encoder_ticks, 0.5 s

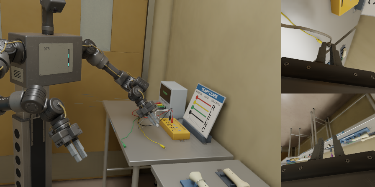R joints 53 38 -42 90 -66 -39 92, 682 -280 174, 62 18 -76, -28 96 0, 24. L joints 30 45 -32 111 -62 -67 33, 579 364 117, 69 16 -71, 65 31 70, 12. Torso joints 846. Base. Camera 1401 -898 688, -58 77 -26, 78 62 9
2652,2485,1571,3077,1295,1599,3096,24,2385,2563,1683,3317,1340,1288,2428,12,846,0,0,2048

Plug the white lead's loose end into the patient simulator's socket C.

2653,2485,1571,3077,1293,1599,3098,24,2446,2611,1592,3370,1165,1255,2435,0,845,0,0,2048
